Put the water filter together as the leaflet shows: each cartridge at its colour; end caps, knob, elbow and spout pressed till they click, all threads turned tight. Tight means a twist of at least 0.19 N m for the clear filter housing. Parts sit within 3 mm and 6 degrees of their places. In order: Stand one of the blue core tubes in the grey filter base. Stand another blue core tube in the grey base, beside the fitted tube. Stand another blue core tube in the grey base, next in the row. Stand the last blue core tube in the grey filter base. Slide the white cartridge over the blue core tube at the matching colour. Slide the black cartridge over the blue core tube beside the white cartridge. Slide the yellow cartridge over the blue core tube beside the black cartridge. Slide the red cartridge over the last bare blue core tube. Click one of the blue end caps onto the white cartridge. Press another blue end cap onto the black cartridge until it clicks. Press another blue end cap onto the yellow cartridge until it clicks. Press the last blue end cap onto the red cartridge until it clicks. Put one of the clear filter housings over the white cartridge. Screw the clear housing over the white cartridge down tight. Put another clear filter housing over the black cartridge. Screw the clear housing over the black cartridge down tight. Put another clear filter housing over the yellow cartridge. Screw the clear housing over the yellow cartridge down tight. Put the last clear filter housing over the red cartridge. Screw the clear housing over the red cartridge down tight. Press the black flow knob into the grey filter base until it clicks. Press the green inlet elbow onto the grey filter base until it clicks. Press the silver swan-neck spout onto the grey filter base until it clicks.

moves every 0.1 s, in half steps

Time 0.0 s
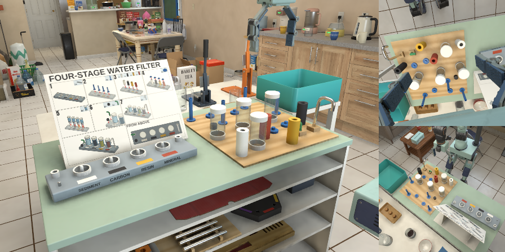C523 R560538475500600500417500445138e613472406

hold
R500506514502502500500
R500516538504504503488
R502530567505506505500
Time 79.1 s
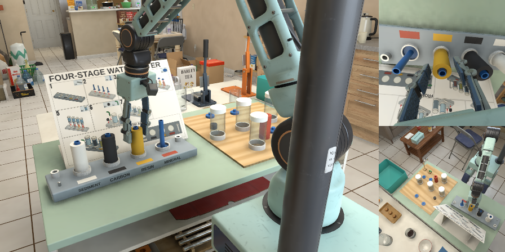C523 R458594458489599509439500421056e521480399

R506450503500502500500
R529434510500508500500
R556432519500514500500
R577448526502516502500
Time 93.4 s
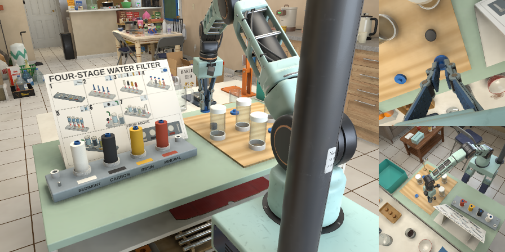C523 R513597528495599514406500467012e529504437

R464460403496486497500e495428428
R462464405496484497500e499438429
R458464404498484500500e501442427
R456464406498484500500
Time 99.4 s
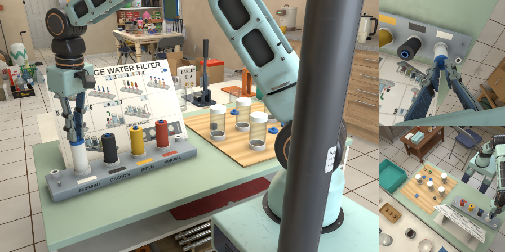C523 R422583436488599507453500412017e506486395

hold
hold
hold
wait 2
R515482506500504500500
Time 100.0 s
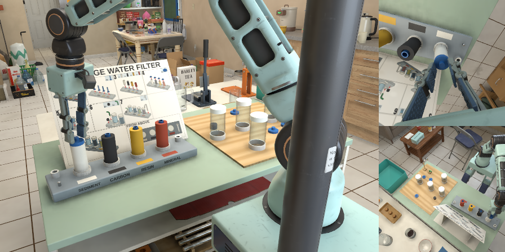C523 R422583435488599507453500412029e506486395

R534464515500508500500
R562460528500516500500
R585468539502522500500
R597478543502524502500
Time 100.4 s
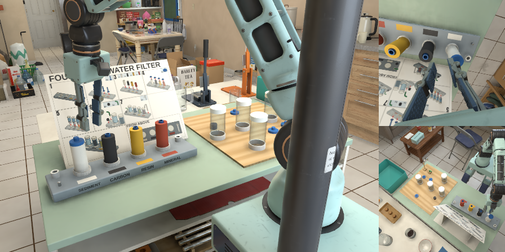C523 R432576440488599508445501416029e516480393

R598486545500526502500
R596492545500526500500
R600494546502526500500
R599496544502524500500
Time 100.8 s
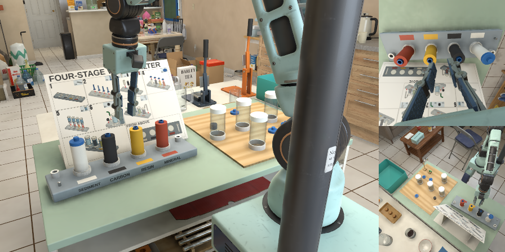C523 R454573450488599512430500428029e528475389

R602498546502526500503
R598502547502526500500
R598504545502526500500
R600506546502526498500
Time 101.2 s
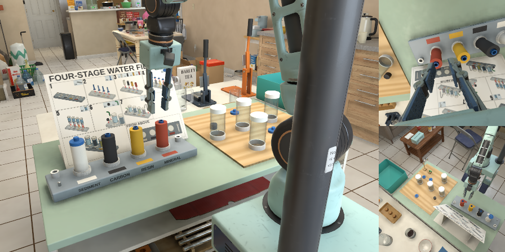C523 R478573461489598516416500445032e537472386

R600506546502526498500
R598508545502526500500
R600508546502526500500
R598510545502526500500
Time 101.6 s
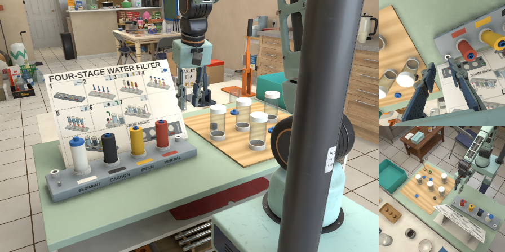C523 R501575471492598519407500463032e541472385

R596512545502526500500
R598514545502524498500
R599516544502524498500
R600518546504526499500
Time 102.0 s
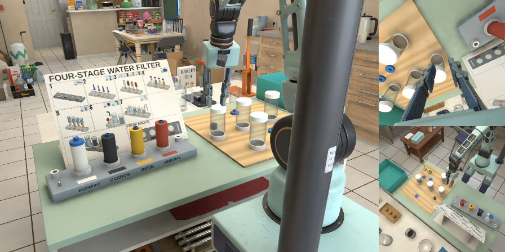C523 R523578481496598521402500482032e543472389

R594518545504524499500
R599520544502526498500
R595522543502526500500
R597528543504526501500e495516546
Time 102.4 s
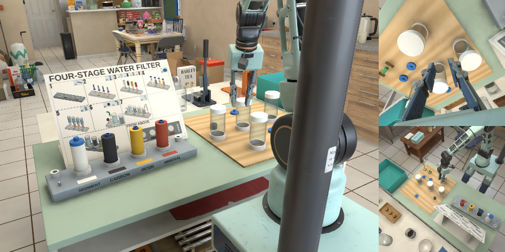C523 R544582491500597523400500501032e543474396

R596532545504524499500
R593536543502522498500
R591540540502524498500
R581548537504522499500
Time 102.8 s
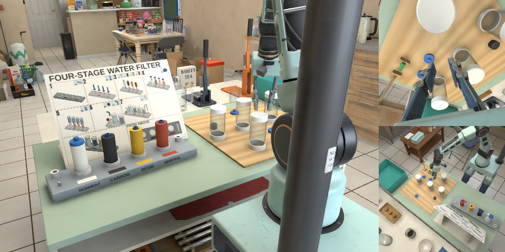C523 R564590500504597524402500519032e543479409

R566554530504516499500
R540548518502510498500
R519540509502506498500
R506522503
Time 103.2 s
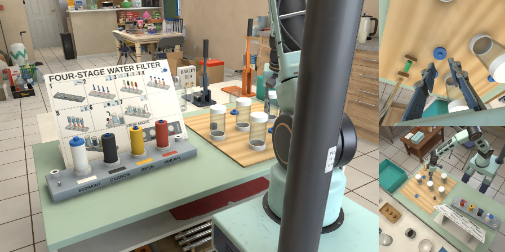C523 R575601505507597525404500528032e545484419

hold
R498500500500500500500
hold
R500502500
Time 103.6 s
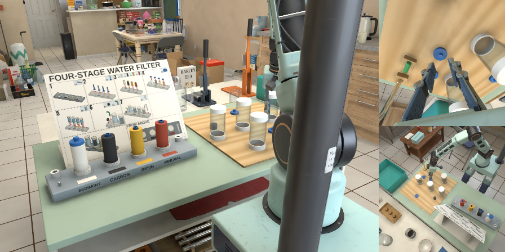C523 R575602505507596525404500528032e545485419

R500514498
R498528498498500500500
R498534500
R498532502
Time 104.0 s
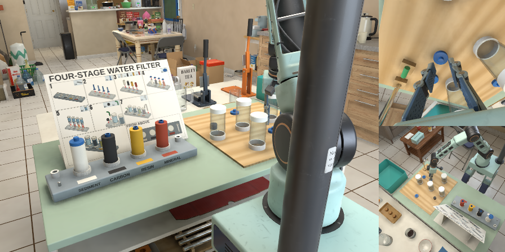C523 R575606505507597524404500528032e545486422

R500526500
R502516500
R500508498
hold
